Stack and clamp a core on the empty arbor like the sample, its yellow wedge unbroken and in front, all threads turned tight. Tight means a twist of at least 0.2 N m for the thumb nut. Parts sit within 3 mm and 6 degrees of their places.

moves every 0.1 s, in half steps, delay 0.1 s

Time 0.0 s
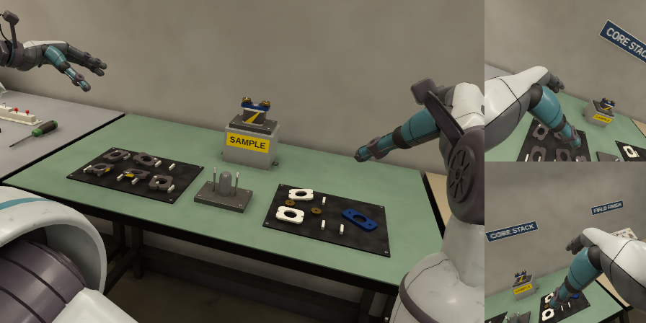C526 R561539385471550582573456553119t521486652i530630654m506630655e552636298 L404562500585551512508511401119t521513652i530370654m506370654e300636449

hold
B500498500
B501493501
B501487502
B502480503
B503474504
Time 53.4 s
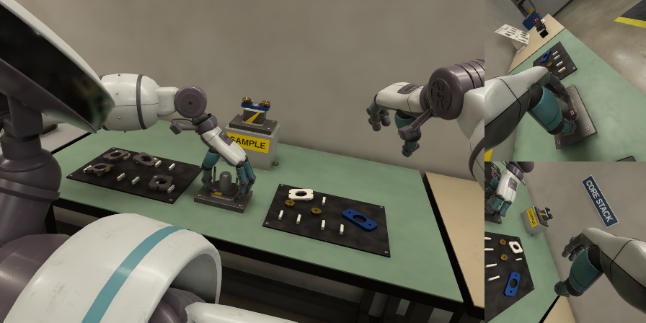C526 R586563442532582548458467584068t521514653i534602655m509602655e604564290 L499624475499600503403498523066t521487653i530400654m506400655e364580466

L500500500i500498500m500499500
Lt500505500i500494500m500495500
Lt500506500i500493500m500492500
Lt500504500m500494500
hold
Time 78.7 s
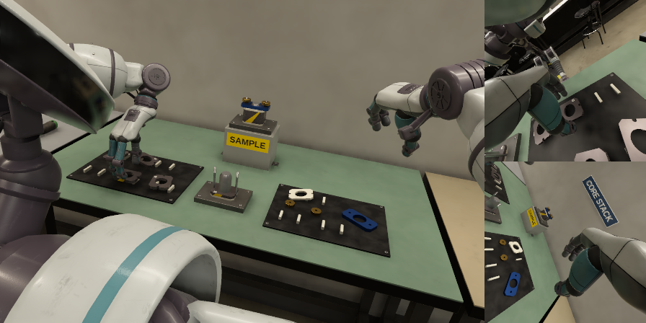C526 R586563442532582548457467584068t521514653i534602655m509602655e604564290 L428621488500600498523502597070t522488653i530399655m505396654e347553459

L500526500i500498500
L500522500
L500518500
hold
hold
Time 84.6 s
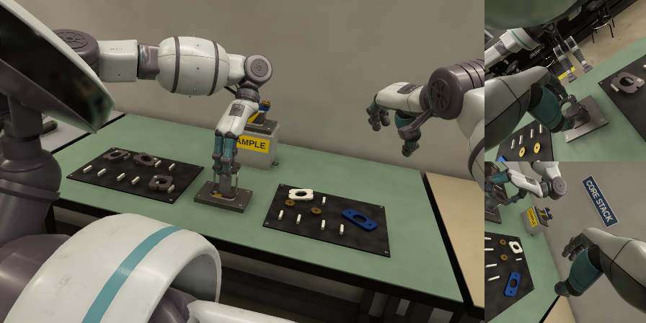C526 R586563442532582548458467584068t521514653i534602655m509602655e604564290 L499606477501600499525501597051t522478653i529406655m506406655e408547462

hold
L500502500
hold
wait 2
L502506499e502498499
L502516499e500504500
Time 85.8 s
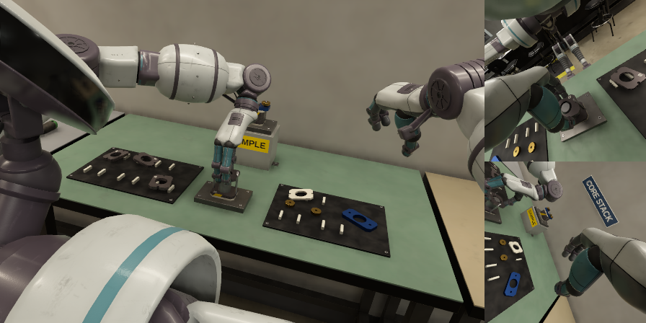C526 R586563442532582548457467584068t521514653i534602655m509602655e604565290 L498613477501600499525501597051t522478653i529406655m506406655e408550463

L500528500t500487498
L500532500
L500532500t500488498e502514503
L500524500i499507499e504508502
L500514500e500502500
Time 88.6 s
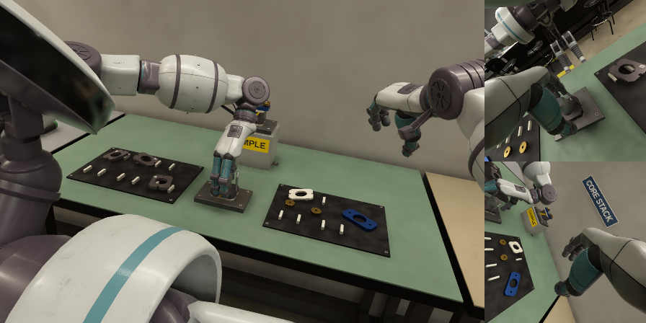C526 R586563442532582548458467584068t521514653i534602655m509602655e604565290 L499619477501600499525501597079t522492654i530392655m506393655e408553463

L497434500e497466492
L490434500500498500500e493466495
L475444504500496500500e475470497
L455460508498494501500e460476501
L432474511498492501500e433484505
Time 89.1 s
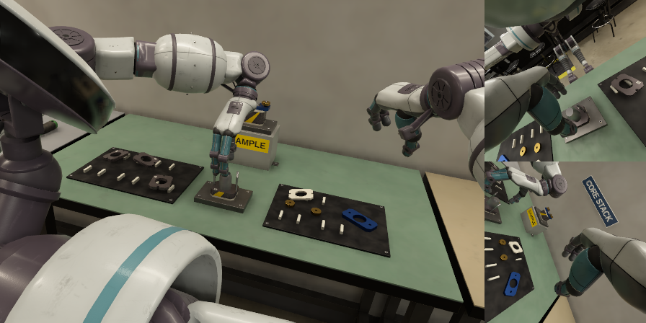C526 R586563442532582548458467584068t521514653i534602655m509602655e604565290 L496604477501600499523501597079t522492654i530392655m506393655e406545462

L412490514498490501500e411492507
L400504515500490500500e401500507
L399516514498488501500e396502501
L402530511500488503500e403512500
L407542512500488503500e409518498
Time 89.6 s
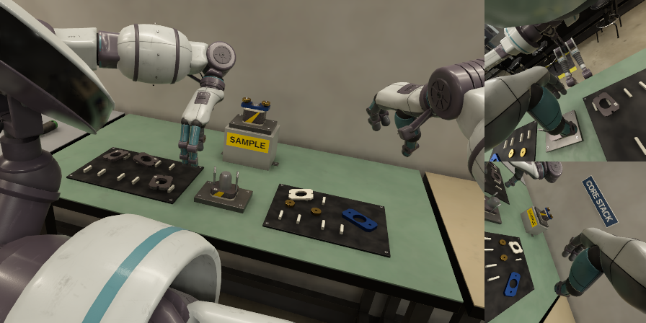C526 R586563442531582548457467584068t521514653i534602655m509602655e604565290 L474602480501600499514501599079t522492654i530392655m506393655e383543463

L419548511498490501500e421522496
L433546509498490501500e439522497
L454540506e460518498
L472530504498496501500
L487516503
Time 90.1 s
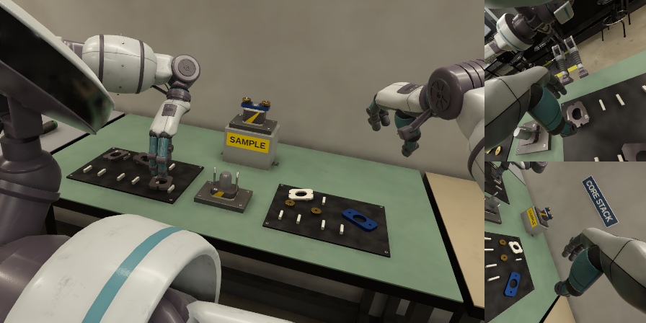C526 R586563442532582548457467584068t521514653i534602655m509602655e604565290 L454613482500600499506501600079t522492654i530392655m506393655e363548462

hold
hold
L500500500
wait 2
L498508501
L496518501
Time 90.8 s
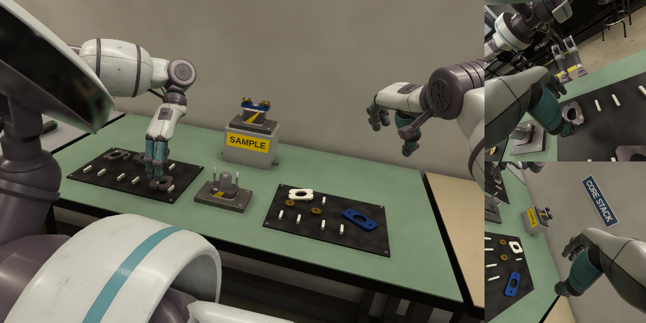C526 R586563442532582548457467584068t521514653i534602655m509602655e604565290 L452616483500600498505502600079t522492654i530392655m506393655e362549462

L494530502503498500500
L495534504e496510501
L497536502e498508501
L498532501
L498526501
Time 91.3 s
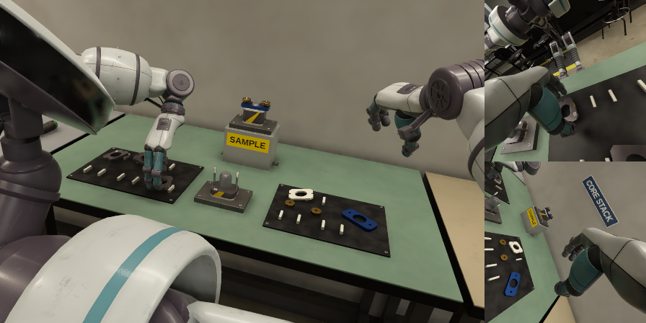C526 R586563442532582548457467584068t521514653i534602655m509602655e604565290 L451624483500600499504501600079t522492654i530392655m506393655e361552462

L498520501
L500510500
hold
hold
hold
hold
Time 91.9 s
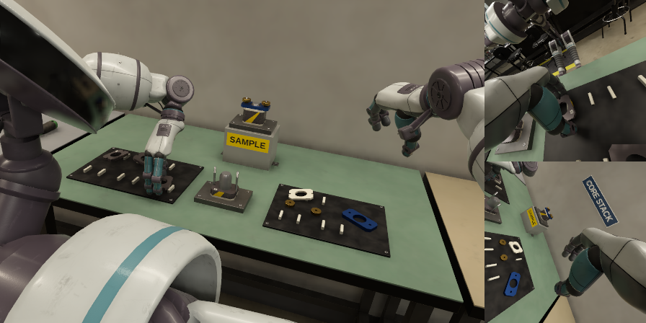C526 R586563442532582548457467584068t521514653i534602655m509602655e604564290 L451627483500600499504501600079t522492654i530392655m506393655e361554463

Lt500498500i500501500m500502500
Lt500495500i500505500m500505500
Lt500492500i500508500
Lt500496500i500505500m500505500
Lt500497500i500505500m500505500
Lt500497500i500500499m500505500
Lt500501500m500501500
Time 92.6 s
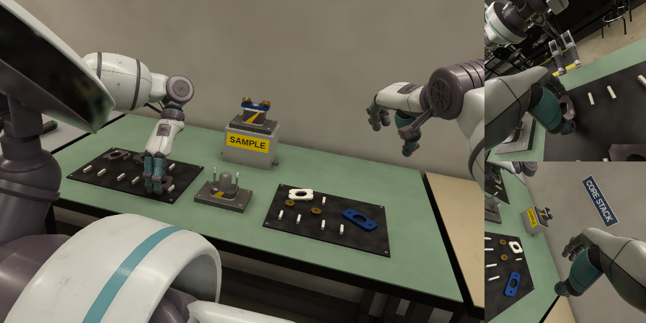C526 R586563442532582548458467584068t521514653i534602655m509602655e604564290 L451627483500600499504501600067t522486654i530399655m506399655e361554463

Lt500489499i500506500m500503499
Lt501478497i500514499m500506498
Lt501472496i500517499m500509498
Lt501477496i500515498m500508498
Lt501478497m500510498
Lt501481498i500513499m500509499
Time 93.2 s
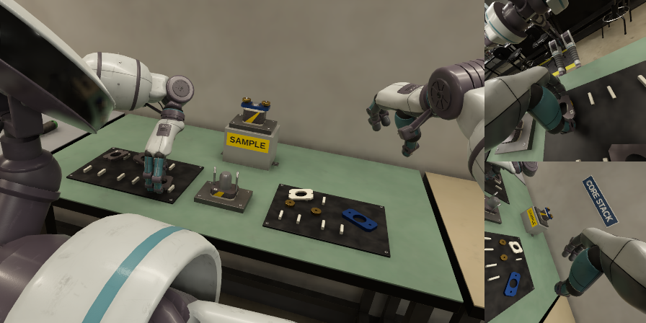C526 R586563442532582548457467584068t521514653i534602655m509602655e604564290 L451627483500600499504501600063t521483653i530401654m506400655e361554463

Lt501484498i500511499m500508499
Lt501485498i499510499m500507499
Lt501487499i499509499m500506499
Lt501488499i500508499m500505499
Lt501489499
Li500507499
hold
Li500507500
L500498500
L500488500
L502476499500498500500
L509462498500492500500e499480496
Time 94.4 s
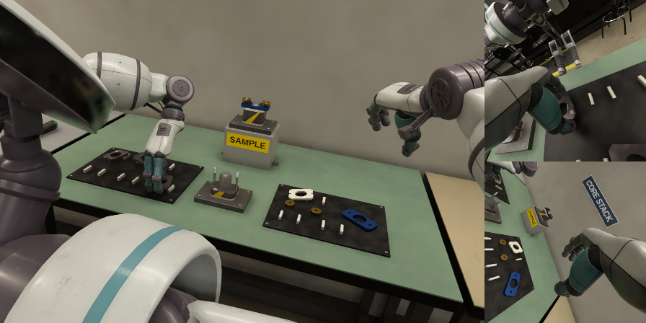C526 R586563442532582548458467584068t521514653i534602655m509602655e604564290 L451626483500600499504501600064t522485653i530401655m506401655e361554463

L515456496500486500500e498476494
L523454494500478500500e502478496
L528458493500470500500e496482495
L533458494500466500500e495480494
L535460493500464500500e495480494
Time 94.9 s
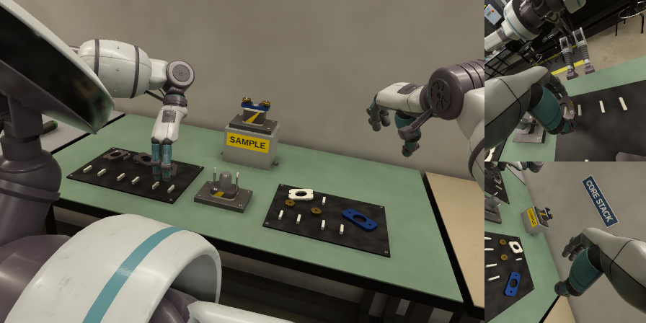C526 R586563442532582548458467584068t521514653i534602655m509602655e604565290 L456616482499600499488500599064t522485653i530401655m506401655e361549462

L538462493500464500500e495482494
L539462492500464497500e489494496
L538464490500462497500e487508500
L537466491502462499500
L538472493500462500500e492504499
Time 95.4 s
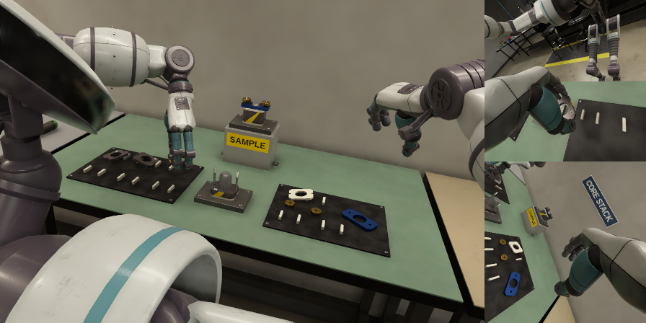C526 R586563442532582548458467584068t521514653i534602655m509602655e604565290 L466606480500600499456500590064t522485653i530401655m506401655e359546461

L544476491500464497500e493510501
L548486490500464497500
L549492492502462499500
L550496489500462500500
L551498487502464499500e508480497
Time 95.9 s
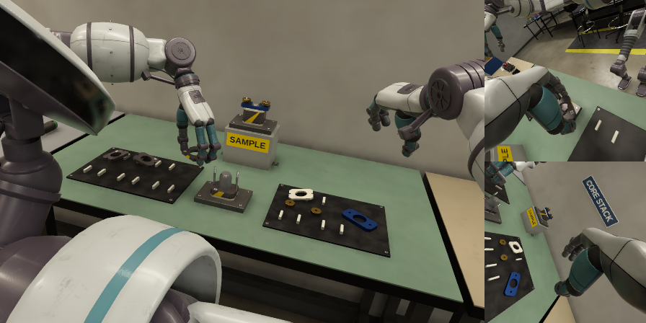C526 R586563442532582548458467584068t521514653i534602655m509602655e604565290 L477601478499600499429500570064t522485653i530401655m506401655e359545460

L553500489502464499500e509476495
L553500489500462497500e511472494
L550504489500464497500e509472493
L548504490503466498500
L539510492502472499500
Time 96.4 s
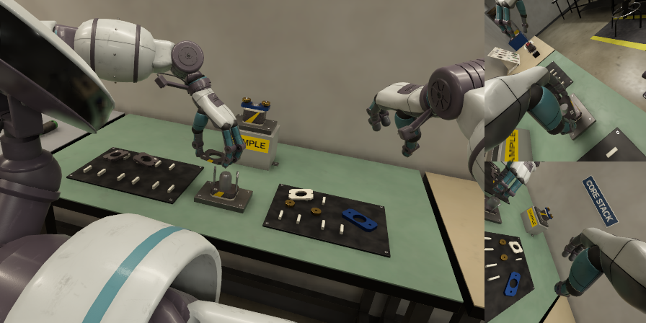C526 R586563442532582548458467584068t521514653i534602655m509602655e604564290 L491600476500600499410500543064t522485653i530401655m506401655e363538459

L531512494502478499500
L519514495502486499500
L509514498
hold
hold
